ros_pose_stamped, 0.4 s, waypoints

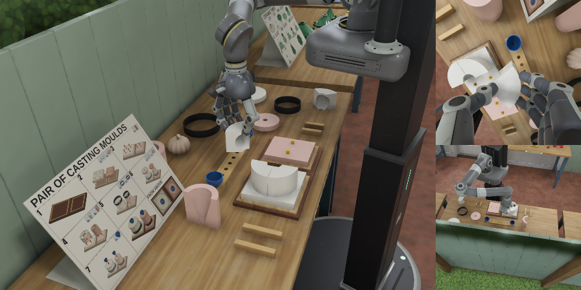R 270 339 1023, -1 1 -100, 98 -21 -1, 43, tips 0 -33 175, 30 28 177, 0 34 178, -30 28 177. Base. Camera -357 1157 1619, 55 -63 -54, -78 -63 -7
pose: {position: {x: 0.2701, y: 0.3386, z: 1.0234}, orientation: {x: -0.778, y: -0.628, z: 0.003, w: 0.006}}
gripper: {position: 0.0433}
thumb: {thumb_x: 0.0000, thumb_y: -0.0328, thumb_z: 0.1750}
index: {index_x: 0.0303, index_y: 0.0285, index_z: 0.1770}
middle: {middle_x: 0.0000, middle_y: 0.0338, middle_z: 0.1779}
ring: {ring_x: -0.0303, ring_y: 0.0281, ring_z: 0.1770}
base: {forward: 0.0000, left: 0.0000, turn_left: 0.000}

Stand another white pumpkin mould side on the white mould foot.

pose: {position: {x: 0.2193, y: 0.2988, z: 0.9922}, orientation: {x: -0.862, y: -0.507, z: 0.008, w: 0.015}}
gripper: {position: 0.0289}
thumb: {thumb_x: 0.0000, thumb_y: -0.0217, thumb_z: 0.1719}
index: {index_x: 0.0303, index_y: 0.0239, index_z: 0.1760}
middle: {middle_x: 0.0000, middle_y: 0.0248, middle_z: 0.1759}
ring: {ring_x: -0.0303, ring_y: 0.0236, ring_z: 0.1759}
